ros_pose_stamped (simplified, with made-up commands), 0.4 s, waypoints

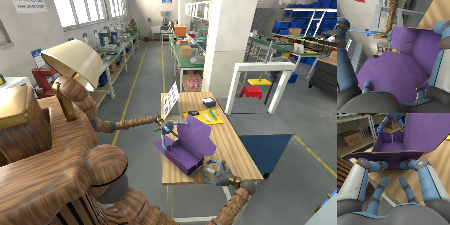R 684 -204 90, -11 93 -36, 73 -17 -66, 54, tips 0 -37 179, 37 0 179, 0 37 179, -37 0 179. L 647 102 170, 7 -99 -9, -79 0 -62, 195, tips 0 127 165, 135 0 164, 1 -131 166, -138 -4 161. Base. Camera 65 -664 1019, 46 70 -54, 83 -55 0
right_pose: {position: {x: 0.6841, y: -0.2036, z: 0.0898}, orientation: {x: -0.742, y: -0.359, z: -0.184, w: 0.535}}
right_gripper: {position: 0.0538}
right_thumb: {thumb_x: 0.0000, thumb_y: -0.0366, thumb_z: 0.1791}
right_index: {index_x: 0.0368, index_y: 0.0000, index_z: 0.1790}
right_middle: {middle_x: -0.0003, middle_y: 0.0368, middle_z: 0.1786}
right_ring: {ring_x: -0.0369, ring_y: 0.0000, ring_z: 0.1792}
left_pose: {position: {x: 0.6467, y: 0.1020, z: 0.1705}, orientation: {x: 0.344, y: -0.652, z: 0.618, w: 0.274}}
left_gripper: {position: 0.1954}
left_thumb: {thumb_x: 0.0000, thumb_y: 0.1268, thumb_z: 0.1649}
left_index: {index_x: 0.1345, index_y: 0.0000, index_z: 0.1640}
left_middle: {middle_x: 0.0010, middle_y: -0.1313, middle_z: 0.1664}
left_ring: {ring_x: -0.1380, ring_y: -0.0036, ring_z: 0.1614}
base: {forward: 0.0000, left: 0.0000, turn_left: 0.000}

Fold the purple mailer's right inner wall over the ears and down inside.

right_pose: {position: {x: 0.6780, y: -0.1550, z: 0.1007}, orientation: {x: -0.730, y: -0.353, z: -0.190, w: 0.553}}
right_gripper: {position: 0.0541}
right_thumb: {thumb_x: 0.0000, thumb_y: -0.0369, thumb_z: 0.1792}
right_index: {index_x: 0.0370, index_y: 0.0000, index_z: 0.1790}
right_middle: {middle_x: -0.0003, middle_y: 0.0362, middle_z: 0.1788}
right_ring: {ring_x: -0.0367, ring_y: 0.0001, ring_z: 0.1792}
left_pose: {position: {x: 0.6468, y: 0.0995, z: 0.1642}, orientation: {x: 0.331, y: -0.652, z: 0.631, w: 0.261}}
left_thumb: {thumb_x: 0.0000, thumb_y: 0.1328, thumb_z: 0.1614}
left_index: {index_x: 0.1316, index_y: 0.0000, index_z: 0.1660}
left_middle: {middle_x: 0.0001, middle_y: -0.1313, middle_z: 0.1664}
left_ring: {ring_x: -0.1320, ring_y: 0.0004, ring_z: 0.1654}
base: {forward: 0.0000, left: 0.0001, turn_left: 0.000}
